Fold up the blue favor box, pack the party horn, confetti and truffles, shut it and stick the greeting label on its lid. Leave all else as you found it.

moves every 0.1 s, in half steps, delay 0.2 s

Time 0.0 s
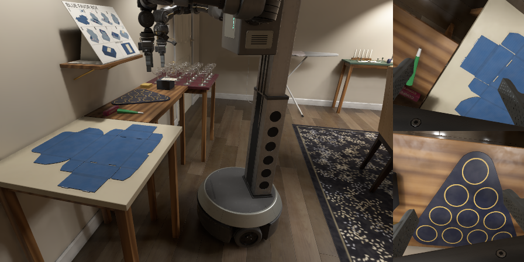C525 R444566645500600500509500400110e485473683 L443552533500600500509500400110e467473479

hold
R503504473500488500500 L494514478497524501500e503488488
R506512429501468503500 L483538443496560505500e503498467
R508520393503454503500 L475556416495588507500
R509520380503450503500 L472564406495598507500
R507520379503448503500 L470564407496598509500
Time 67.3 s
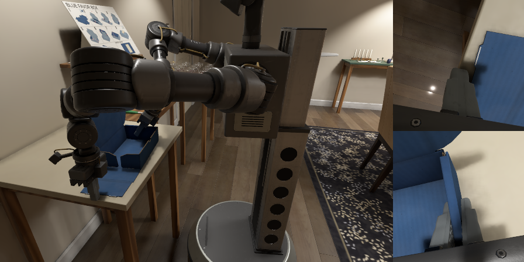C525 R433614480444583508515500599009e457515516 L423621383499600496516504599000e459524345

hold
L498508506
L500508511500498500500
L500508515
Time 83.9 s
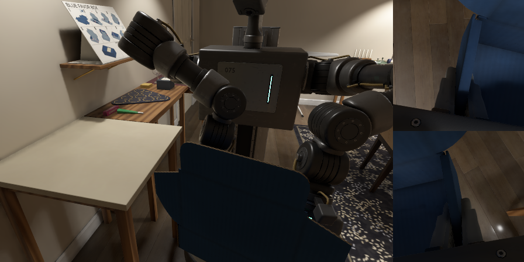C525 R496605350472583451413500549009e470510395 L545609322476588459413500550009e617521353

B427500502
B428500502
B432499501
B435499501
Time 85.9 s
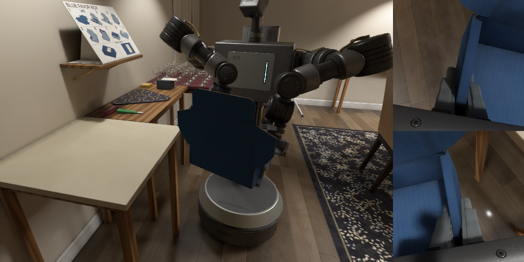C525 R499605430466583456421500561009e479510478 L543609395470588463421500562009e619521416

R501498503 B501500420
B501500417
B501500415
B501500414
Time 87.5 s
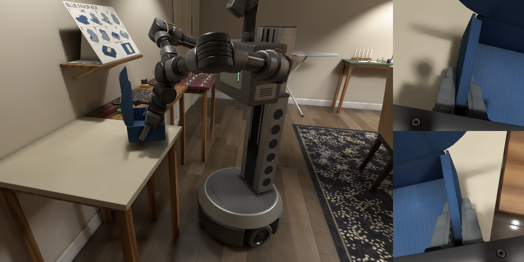C525 R435605515444583492485500599009e454510564 L443609459453588493486500599009e511521423

R503498497
hold
hold
L499498502499500502500
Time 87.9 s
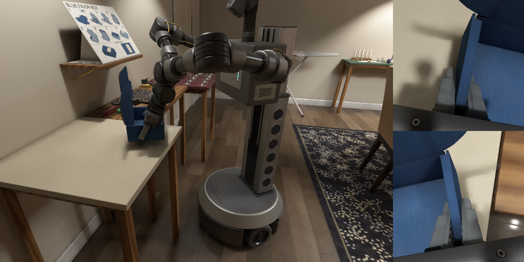C525 R435605517444583493487500599009e455509565 L442609461452588494488500599009e510521423

hold
hold
hold
R500518500501500498500 L499518502
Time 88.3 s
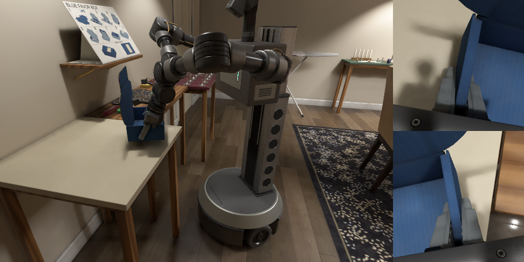C525 R435605517444583493487500599009e455509565 L442609461453588494487500599009e510521423

R501536503 L499534502
R502540501 L499540502
R502530501 L499530502
R502520501 L500520500
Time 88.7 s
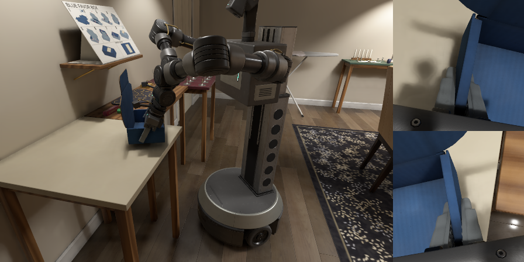C525 R435609517444583493487500599009e455512564 L442613461453588494487500599009e509523423

R502516501498502499515 L499514502499500502515
R502510501 L500508500
R500506500500500500500
R500500500
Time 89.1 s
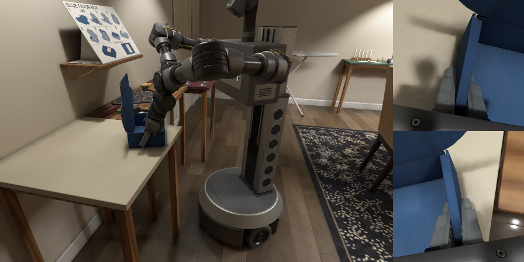C525 R435614517444583493488500599016e454516563 L441617461452588494488500599009e508527423

hold
hold
R504494502501500498511 L504494502499500502511
R523466503500500496500 L521460502
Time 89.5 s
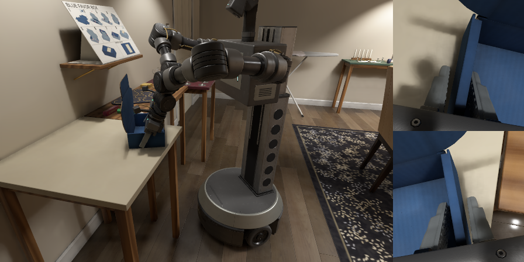C525 R435614517444583493487500599024e454516562 L442617461452588494488500599024e508527423

R543434507501500492510e517436511 L542422504501500503510
R552414511501500492500e532406511 L554398505501498503500
R543420520502502490500e533408520 L555406504503494499505
R504452543502506490500 L538440497505480489500
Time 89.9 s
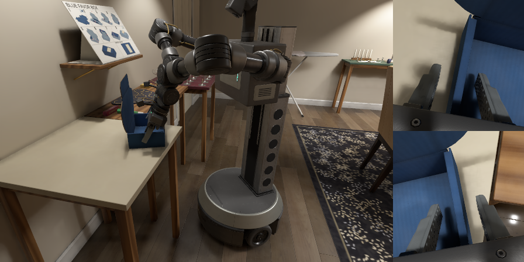C525 R440606518447585493487500599045e455511564 L447608462451587494487500599045e511522421

R459482567501510492503 L523474488509464478506
R429506581501510492500 L510494487514452471500e487476527
R423514580499510491500 L511494485519448471506
R425516575500510494500 L515490485521450472500
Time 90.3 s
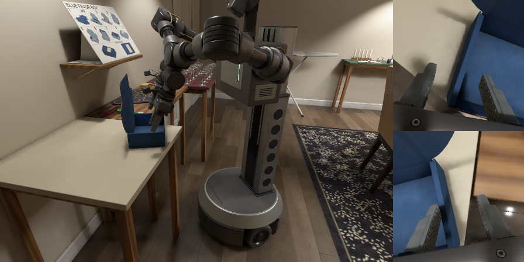C525 R439597527452587496492500600048e457499572 L454597460460591491471497596056e515511421

R423516574500512494500e473520580 L518490484523450475505
R422518571500512494500e477522575 L513494486525450478500
R420520571500512494500e474538582 L512494488526450479500
R420518571500510494500e476546579 L511492489527450481500
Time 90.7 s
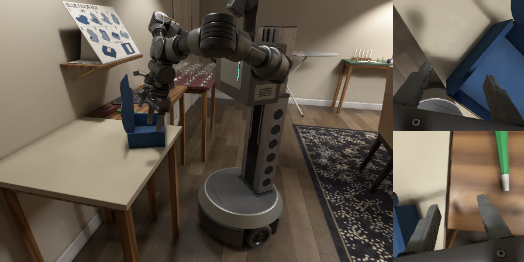C525 R423601542456590500499500600048e450502589 L457595458480598495439492579067e514509424

R420516571500510494500e484536569 L510490491529450484500
R420510571500512496500e489532563 L509490489530450486500
R427508565500510496500e490536559 L508490490532452490503
R454504543499506497500 L506490490533452494500
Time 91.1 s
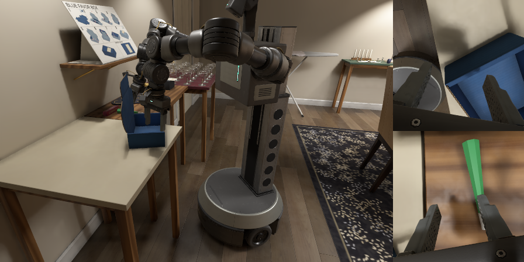C525 R407604556461592503506499600048e445510604 L459594456492599509415488551067e516512420

L504488491532450496500
R498498499 L505488489533450499500
L503486488534450501500
L503486488533452503500
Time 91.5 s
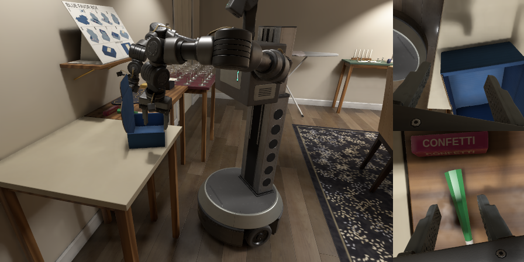C525 R399605564463593504510500600048e444515612 L460592454489596528403484516070e523517412

L500488489530454506500
L500492494519470506500
L501496498
L499498502502498501500
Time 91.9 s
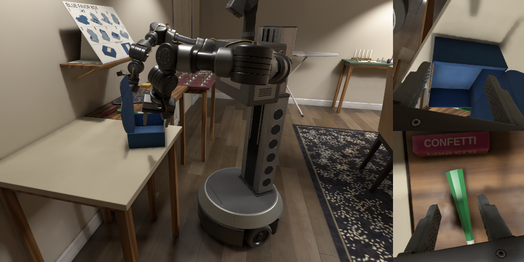C525 R399605563462593504510500600048e444515612 L460589451475587542404482481070e534525402

hold
hold
hold
hold
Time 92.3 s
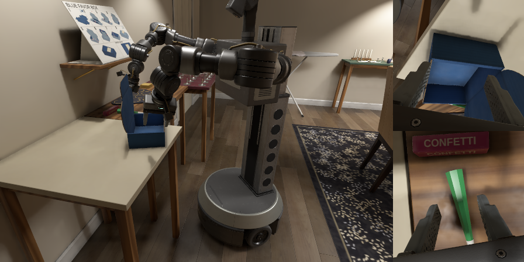C525 R399605563462593504510500600048e444515612 L460589452473586543404481478070e537527400

R504498502 L503498499
R504498502 L504498500
hold
hold
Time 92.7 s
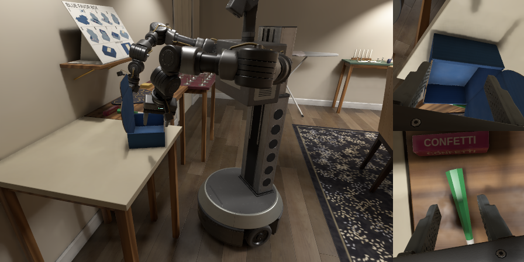C525 R399605563462593504510500600048e444515612 L460589451473586543404481478070e537527400

hold
R500504500
R499530502
R497558501
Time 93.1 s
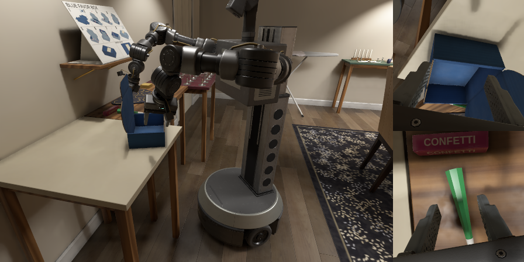C525 R399605563462593504510500600048e444515612 L460589451473586543404481478070e537527400

R495568502500498500500
R492556499500498500467
R496530500
R500510500
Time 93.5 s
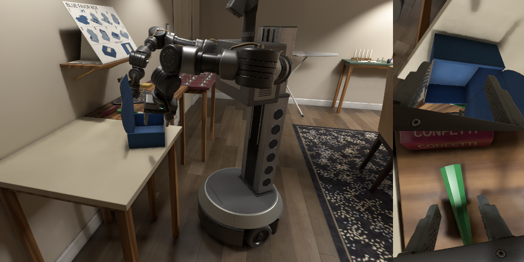C525 R399615563463593504509500600048e442521611 L460589451473586543404481478070e537527400

hold
hold
hold
R500494500500500500494
R504464500
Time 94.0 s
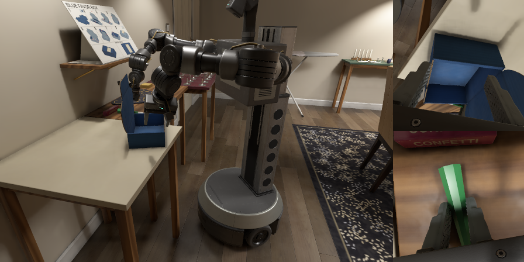C525 R398618563462593504509500600021e442523611 L460589451473586543404481478070e537527400

R514434497500496500500
R541432485503482499500e515444511
R571450476507464499500
R592464461511450500500
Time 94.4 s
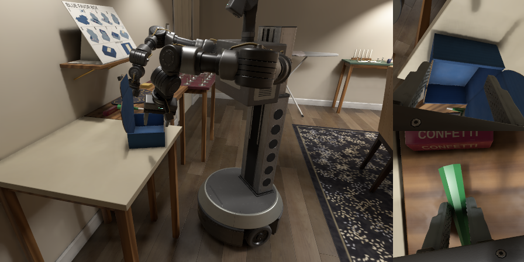C525 R400609563462593503507500600021e443519612 L460589451473586543404481478070e537527400

R601468451513444501500
R602468439512440503500
R597470428512440503500
R586470415511440505500e515462435
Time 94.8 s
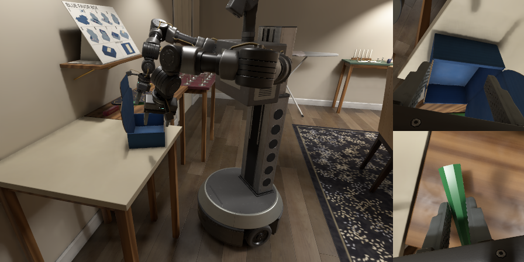C525 R418602555461592497474493596021e445510612 L460589451473586543404481478070e537527400

R573474403511440505500e517464423
R553478390508440506500
R537484381508440506500
R520488376508440508500
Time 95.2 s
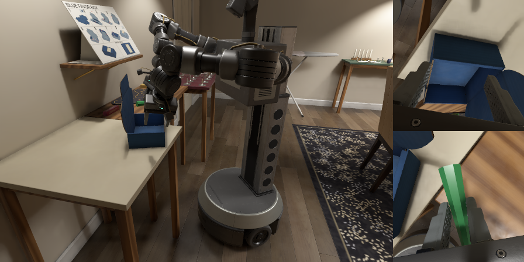C525 R434596538461591488438484577021e448503600 L460589451473586543404481478070e537527400

R508492373505440509500
R499498374504440510500e512512429
R494500374502440512500
R491504372502440512500
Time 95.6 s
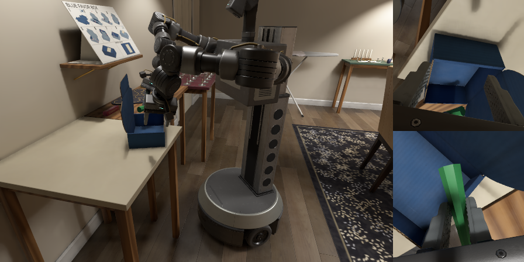C525 R438594514464591477414477545021e451503584 L460589451473586543404481478070e537527400

R487506375500442511500
R486508379500444511500
R487508391498448510500
R492504432499468508500
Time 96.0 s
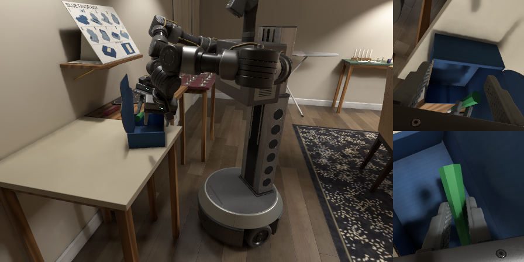C525 R436595489470589465405470507021e453507570 L460589451473586543404481478070e537527400

R496502472
R499498497497498501500
hold
hold
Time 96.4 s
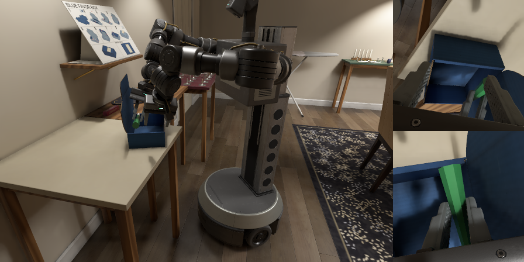C525 R435596476473587459407466489021e456511562 L460589451473586543404481478070e537527400

R499534502
R499566502
R499586502e491552485
R497578501
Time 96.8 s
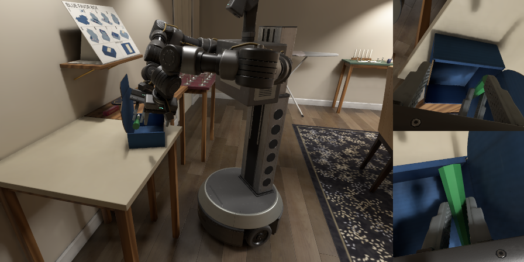C525 R435600477473587459407466488021e455512562 L461589451473586543404481478070e537527400

R502564501
R502548501500500500512
R499526502
hold
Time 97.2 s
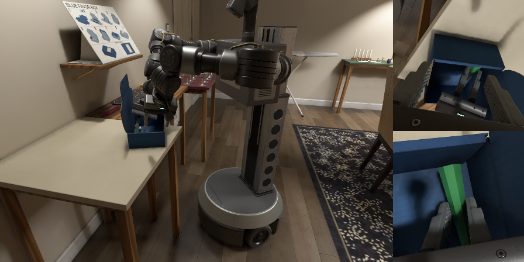C525 R435614477473587459407466489021e454523560 L460589451473586543404481478070e537527400

hold
R502492501
R500460500
R500426500
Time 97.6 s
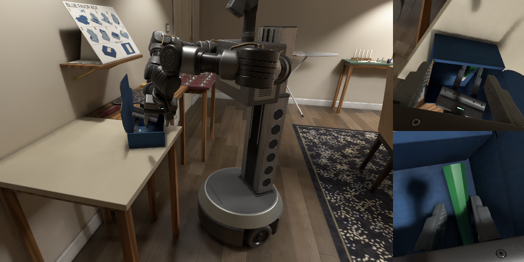C525 R435617477473587459407466489033e453525559 L460589451473586543404481478070e537527400

R503406503499502502500
R513412514498504499508
R532434544493510495500
R544458575488516493515
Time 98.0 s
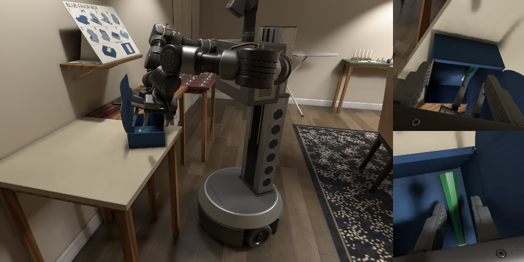C525 R436603477473587459407466489033e454517561 L460589451473586543404481478070e537527400

R542476600483520493500e473468599
R530484610482522492507e475476607
R510490615484522491500
R495496615484522491507
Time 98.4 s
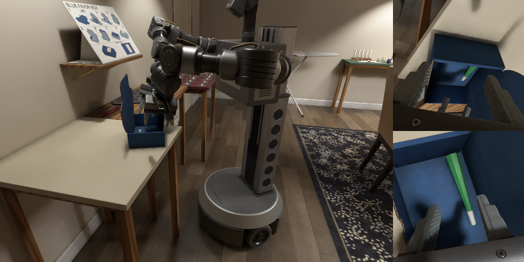C525 R443594492471584454405469503054e451508575 L460589451473586543404481478070e537527400

R480502615483522493500
R469508615481522494507
R459512613480522496500e492538644
R451514607482522497505
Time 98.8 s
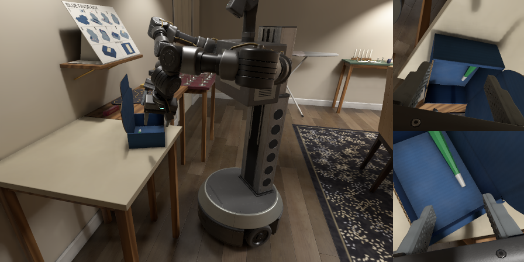C525 R442593515468580449405475520068e446508599 L460589451473586543404481478070e537527400

R443514604482522497500
R438516600482522497500
R435518598481522499500
R430520594481522499500e541558619
